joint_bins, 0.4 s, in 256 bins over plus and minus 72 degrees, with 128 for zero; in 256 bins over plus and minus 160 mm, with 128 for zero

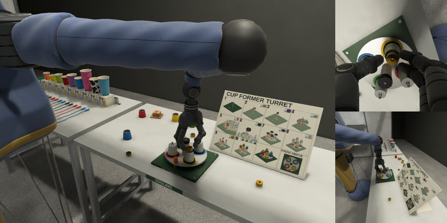R joints 93 72 -113 117 -72 -9 -14, 575 -487 126, 0 0 -100, -84 54 0, 31, tips 0 -27 176, 15 26 178, -15 26 178. Torso joints 845. Base. Camera -248 -944 710, 75 53 -40, 57 -82 -2

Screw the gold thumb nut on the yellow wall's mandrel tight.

128 128 128 128 128 128 56 53 128 128 128 128 128 128 128 128 128 128 128 128 128
